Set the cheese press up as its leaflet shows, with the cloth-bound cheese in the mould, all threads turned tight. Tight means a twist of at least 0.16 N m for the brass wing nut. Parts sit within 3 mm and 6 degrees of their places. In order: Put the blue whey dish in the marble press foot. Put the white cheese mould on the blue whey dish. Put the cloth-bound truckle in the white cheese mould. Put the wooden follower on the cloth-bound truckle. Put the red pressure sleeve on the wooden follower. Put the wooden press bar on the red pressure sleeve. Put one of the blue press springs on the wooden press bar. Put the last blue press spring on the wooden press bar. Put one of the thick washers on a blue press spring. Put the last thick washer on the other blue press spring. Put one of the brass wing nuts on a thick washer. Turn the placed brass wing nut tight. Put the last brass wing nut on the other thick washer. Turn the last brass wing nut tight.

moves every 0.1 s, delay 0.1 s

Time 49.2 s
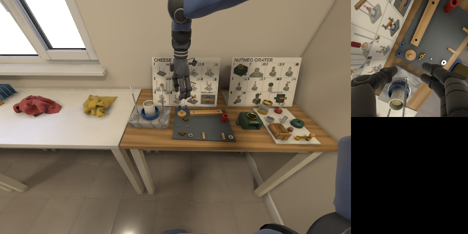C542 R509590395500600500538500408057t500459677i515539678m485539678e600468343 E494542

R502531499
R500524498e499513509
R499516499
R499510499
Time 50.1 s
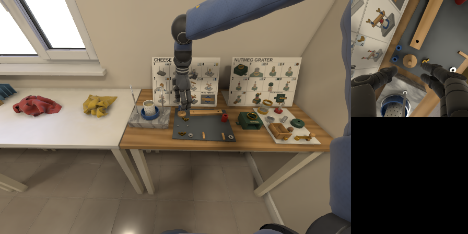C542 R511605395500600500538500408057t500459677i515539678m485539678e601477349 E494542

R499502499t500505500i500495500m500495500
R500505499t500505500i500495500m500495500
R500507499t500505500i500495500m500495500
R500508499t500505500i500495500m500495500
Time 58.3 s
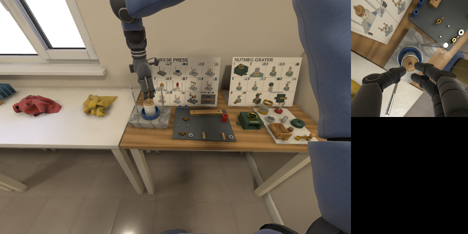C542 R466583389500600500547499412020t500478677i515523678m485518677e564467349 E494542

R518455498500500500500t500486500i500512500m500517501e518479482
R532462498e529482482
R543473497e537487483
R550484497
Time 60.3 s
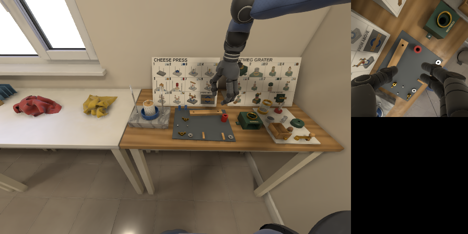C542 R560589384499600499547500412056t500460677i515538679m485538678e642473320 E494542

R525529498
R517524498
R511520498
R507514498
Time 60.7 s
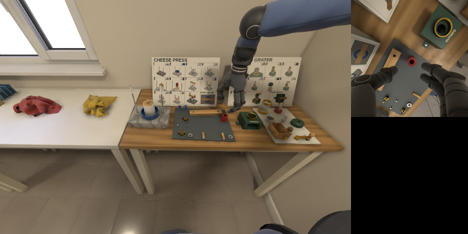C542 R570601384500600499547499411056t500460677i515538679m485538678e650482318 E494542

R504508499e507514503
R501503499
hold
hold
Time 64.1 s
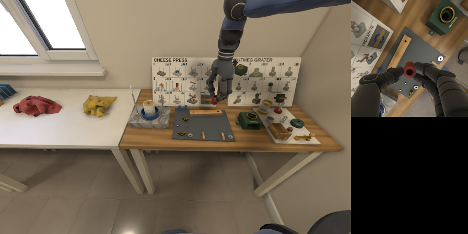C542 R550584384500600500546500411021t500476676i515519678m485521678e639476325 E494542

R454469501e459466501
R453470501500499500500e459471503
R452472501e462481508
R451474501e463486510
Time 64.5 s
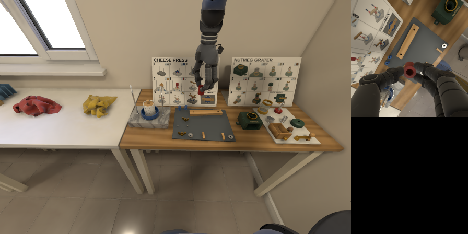C542 R532570385501600500547500412021t500476676i515519678m485521678e621462327 E494542

R450477501e462488510
R449479501e460489510
R447481501e459491511
R446485501e457494512
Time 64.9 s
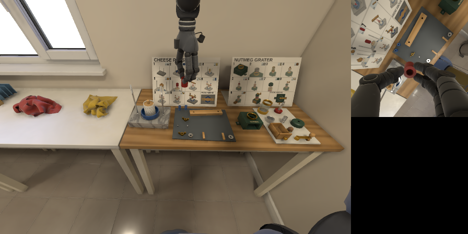C542 R511561386501600500547500412021t500476676i515519678m485521678e604456330 E494542

R446490501e457497512
R446496501e456500513
R447502501e457504515
R450513501500499501500e460509517
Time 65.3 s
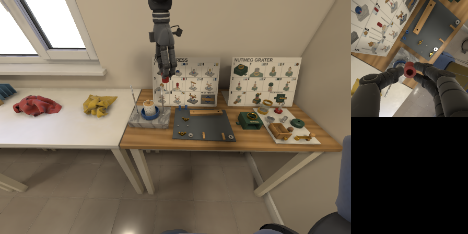C542 R488556388501600500547500412021t500476676i515519678m485521678e584453335 E494542

R456523501
R468531501
R480534500
R490530499
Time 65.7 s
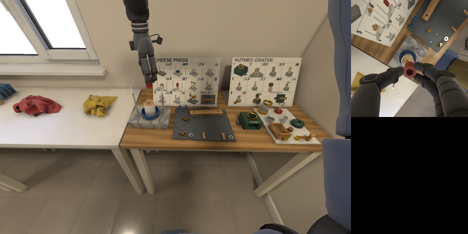C542 R470565388501600499548499412021t500476676i515519678m485521678e569458342 E494542

R495524498
R498516498
R499510499
R499504499
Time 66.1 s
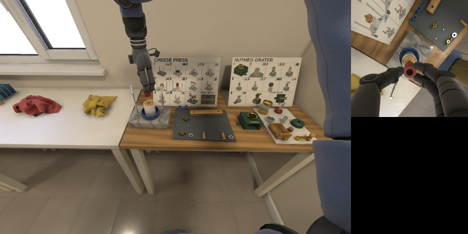C542 R468577388500600500548500412021t500476676i515519678m485521678e567464347 E494542

hold
hold
hold
R499500499
R499502499
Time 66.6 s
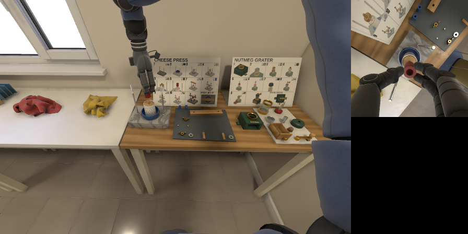C542 R467578388500600500548500412021t500476676i515519678m485521678e567465348 E494542

R498504499500500499500
R498504499
R499504499
R500504499e497501501
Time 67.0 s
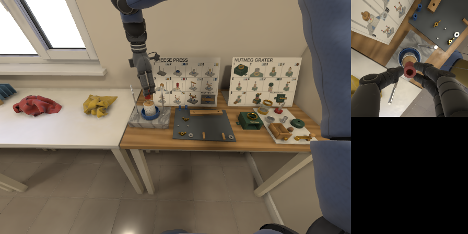C542 R467580389501600500548499412021t500476676i515519678m485521678e566465349 E494542

R499504499e497501501
R498504498e498503503
R499505499e499505504
R500505499e499505504
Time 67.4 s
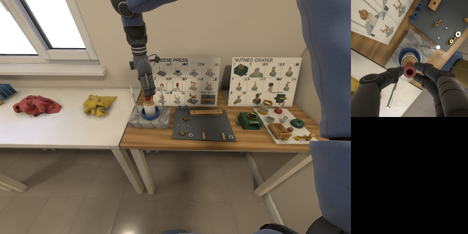C542 R467582388501600500548499412021t500476676i515519678m485521678e565466349 E494542

R500504499e499505504
R499504498e499505504
R499504498e499505503
R499504499e499505503
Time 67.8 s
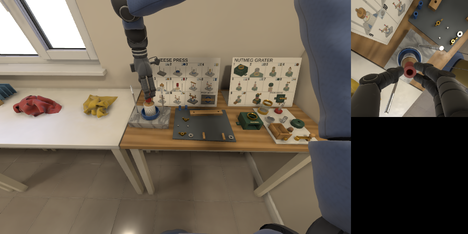C542 R467585388501600500548499412021t500476676i515519678m485521678e566467350 E494542

R500504499e499505504
R500504499e499505504
R499504499
R499504499
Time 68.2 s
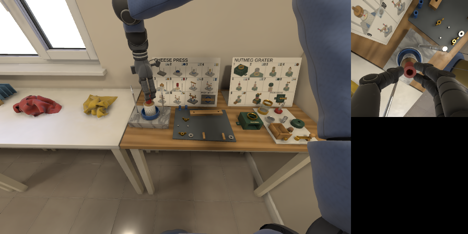C542 R467587389501600500548499412021t500476676i515519678m485521678e566468351 E494542

R499504499
R500504499
R499503499
R499501499
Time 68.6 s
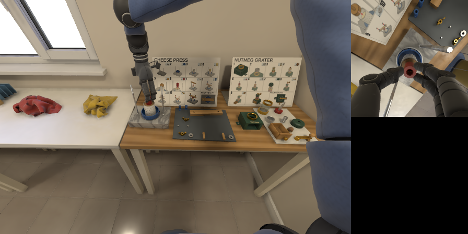C542 R468589389501600500548499412021t500476676i515519678m485521678e566469351 E494542

R499499499
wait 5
R499498499t500507498i500494498m500495498
Rt500503499i500498499m500498499
R499498499t500499500i500501500m500501500
R499496498t500498500i500502500m500502500
R499489498t500497500i500503500m500503500
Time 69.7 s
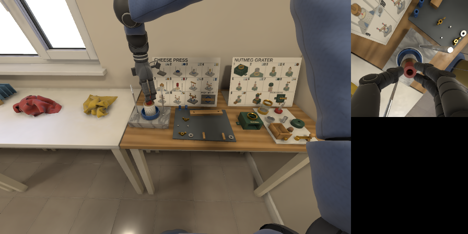C542 R468589389501600500548499412023t500475677i515520678m485521678e566469352 E494542

R499480499t500496500i500504500m500504500
R500469499t500490500i500512500m500510500
R502460499t500483500i500519500m500518500
R511456500501501500500t500486500i500518500m500516500
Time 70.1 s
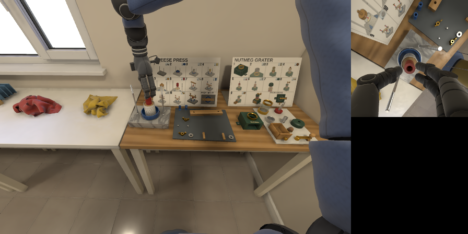C542 R468581389501600500548500412034t500470677i515525678m485526678e566466349 E494542

R523459502500503500500m500511500e520481482
R538472504500505500500e531487485
R548487505500507500500e539496490
R553501506500508499500
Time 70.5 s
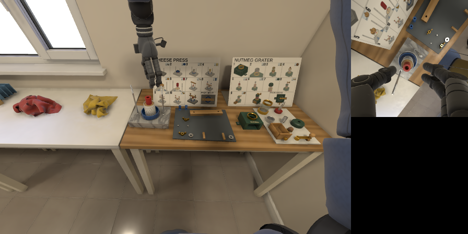C542 R477566390500600500544500410064t500456677i515542678m485542678e575458342 E494542

R553507506500508499500
R550512505500509499500
R550514504500510500500e542512497
R550517504500510500500e540513496
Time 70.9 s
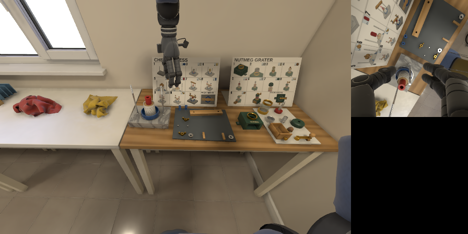C542 R499568393500600500533500406064t500456677i515543678m485543678e594461339 E494542

R549519504500509499500
R548522505500509499500
R547523505500509499500
R547525505500509499500e535519495
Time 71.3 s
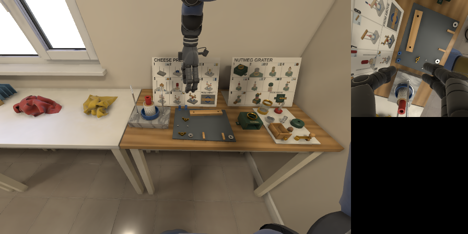C542 R521577395500600500519500402064t500456677i515543678m485543678e611467337 E494542

R545526504500508500500e533519495
R542528503500507500500e532521496
R539530503501506499500e529523498
R528533503501504499500e520522502
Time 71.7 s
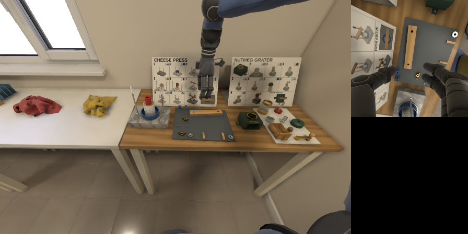C542 R540589397500600500508500400064t500456677i515543678m485543678e626475335 E494542

R516533502e512520506
R506529500500501500500e506517508
R501524499
R500516498
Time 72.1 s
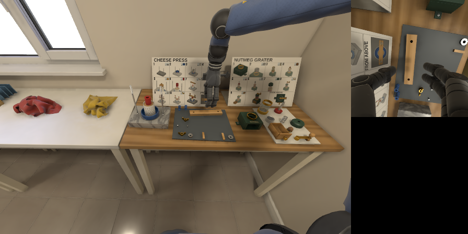C542 R549603398500600500504500400064t500456677i515543678m485543678e632483336 E494542

R499510499
R499503499
hold
hold
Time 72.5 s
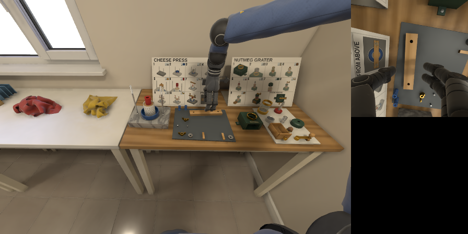C542 R549609398500600500503500400064t500456677i515543678m485543678e632486338 E494542

hold
hold
R500505499t500505500i500495500m500495500
R500511498
R500515498t500505500i500495500m500495500
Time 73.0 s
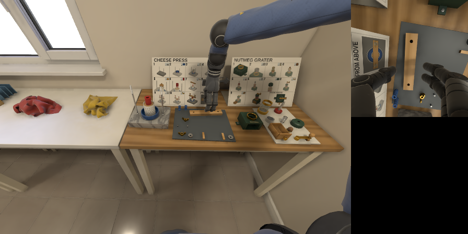C542 R549610398500600500503500400060t500458677i515541678m485541678e632486338 E494542

R499516499t500505500i500494500m500495500
R499515499t500505500i500494500m500495500
R499513498t500505500i500494500m500495500e503516506
R499510499t500505500i500494500m500494500e506518506
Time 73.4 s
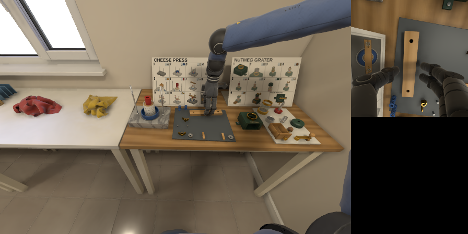C542 R549617398500600500503500400048t500464677i515534678m485535678e632490341 E494542

R500507499t500505500i500494500m500494500e506518505
Rt500505500i500494500m500494500e504511503
Rt500505500i500494500m500494500
Rt500505500i500494500m500494500
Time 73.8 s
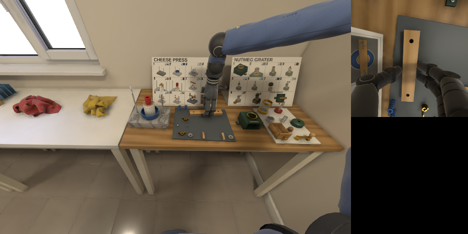C542 R549620398500600500503500400035t500470677i515527678m485528678e634496342 E494542

Rt500505500i500494500m500494500
R499499499t500501500i500499500m500498500
Rt500506498i500495498m500496498
hold
Rt500507498i500494498m500495498
Rm500496499
hold
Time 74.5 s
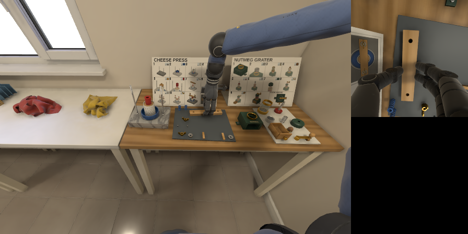C542 R549620398500600500503500400027t500474676i515523678m485523678e634496342 E494542

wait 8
Rt500502500i500498500m500498500
R499499499t500499500i500500501m500500501
Rt500498500i500502500m500502500
R499498499t500497500i500503500m500503500
R499495499t500496500i500504500m500505500
R499491499t500492500i500509500m500508500
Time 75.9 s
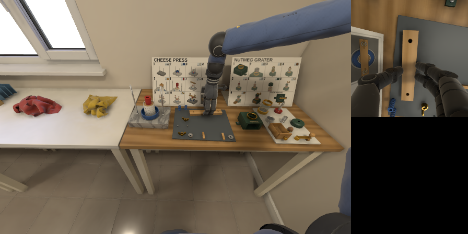C542 R549619398500600500503500400029t500473676i515524678m485524678e634496342 E494542

R499487499t500485500i500516500m500516500
R499485499t500486500i500515500m500515500
R499484499t500491500
R499485499
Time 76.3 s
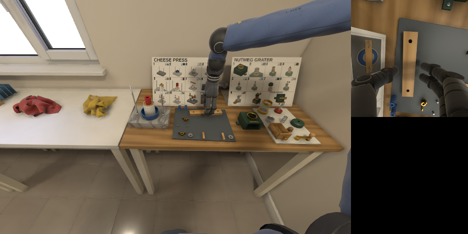C542 R549615398500600500503500400056t500459677i515538678m485538678e635494341 E494542

R499487499
R499489499
R500491499i500501500
R500494499
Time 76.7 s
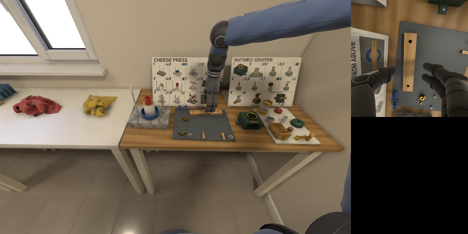C542 R549610398500600500503500400064t500456677i515542678m485543678e635492340 E494542

R499496499
hold
hold
hold
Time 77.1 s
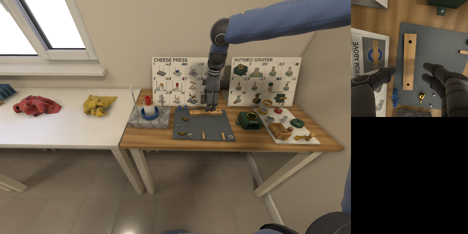C542 R549609398500600500503500400064t500456677i515543678m485543678e635491339 E494542

R499505499500499500500t500505500i500495500m500495500
R499511499
R499515499499499500500t500505500i500495500m500495500e498507505
R499515499t500505500i500495500m500495500
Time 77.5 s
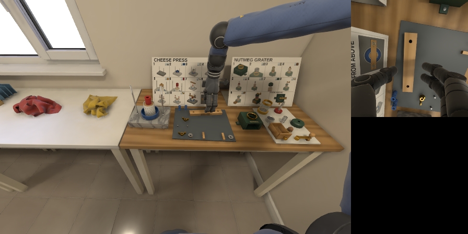C542 R549612398500600500504500400056t500460677i515539678m485539678e635492340 E494542

R499515499t500505500i500494500m500495500
R499513499t500505500i500494500m500495500
R500510499t500505500i500494500m500495500
R499506499t500505500i500494500m500495500
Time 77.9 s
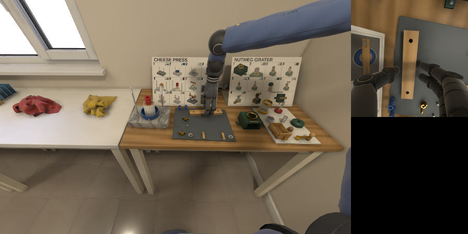C542 R549619398500600499505499400045t500466677i515532678m485533678e634495342 E494542

Rt500505500i500494500m500495500
R499500499t500505500i500494500m500495500
Rt500505500i500494500m500495500
Rt500505500i500494500m500495500
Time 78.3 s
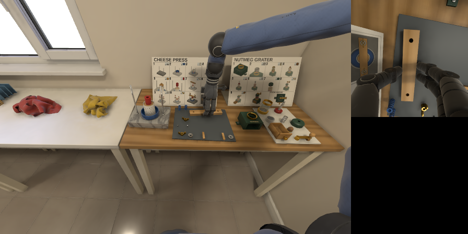C542 R549620398500600499505499400033t500471677i515526678m485527678e634496343 E494542

Rt500499500i500499500m500495500
Rt500504498i500496498m500498499
Rt500507498i500495498m500497499
hold
hold
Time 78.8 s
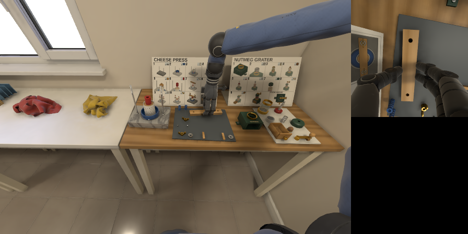C542 R549620398500600499505499400030t500472677i515524678m485525678e634496343 E494542

Ri500495499
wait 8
R499498499t500503499i500497499m500498499
Rt500501500i500499500m500499500
R499497499t500498500i500502500m500502500
R499497499t500497500i500503500m500503500
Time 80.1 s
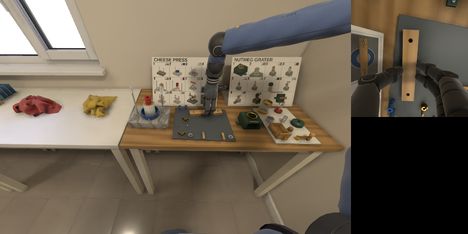C542 R549620398500600499505499400030t500473677i515525679m485525678e634496343 E494542

R499494499501500500500t500496500i500504500m500505500
R499491498t500492500i500509500m500509500
R500487498t500485500i500516500m500515500
R499485499t500488500
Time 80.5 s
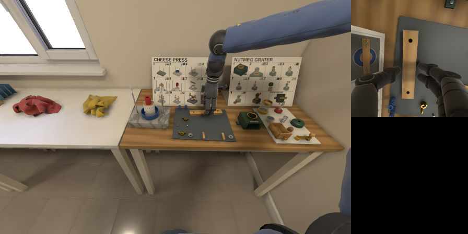C542 R549617398500600500505500400044t500466677i515532679m485532678e635495342 E494542

R499484500
R499485499
R499487499e499493497
R499489499
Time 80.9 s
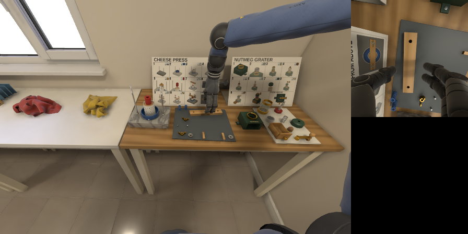C542 R549612398500600500505500400064t500456677i515543679m485543678e635493340 E494542

R499491499
R499494499
hold
R499498499
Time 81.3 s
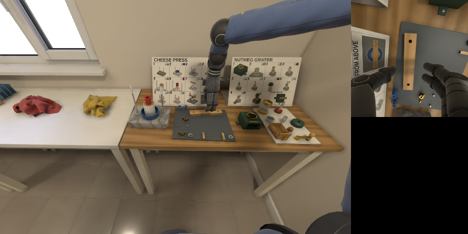C542 R549609398500600500505500400064t500456677i515543679m485543678e635491339 E494542

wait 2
R500504499500499499500t500505500i500495500m500495500
R500511499
R499515499500499500500t500505500i500494500m500495500
R499515499t500506500i500494500m500495500
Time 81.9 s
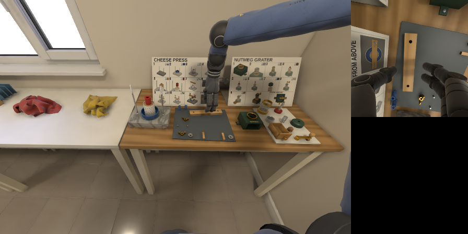C542 R549611398501600500506500400058t500460677i515540679m485540678e634491340 E494542

R499514499501499500500t500506500i500494500m500495500
R499512499t500506500i500494500m500495500
R499509499t500506500i500494500m500495500
R500506499t500506500i500494500m500495500
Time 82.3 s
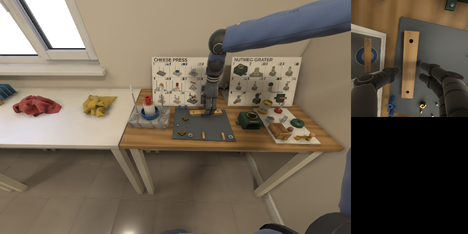C542 R549618398501600500507500400045t500466677i515533679m485534678e634495342 E494542

R500503499t500506500i500494500m500495500
Rt500506500i500494500m500495500
Rt500506500i500494500m500495500
Rt500500499i500499499m500495500
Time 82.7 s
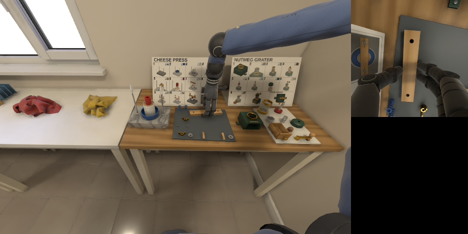C542 R549620398501600500507500400032t500473677i515527679m485528678e634496342 E494542

Rt500502499i500497499m500499500
Rt500507498i500494498m500497499
hold
Rm500497499
hold
Rm500496499
hold
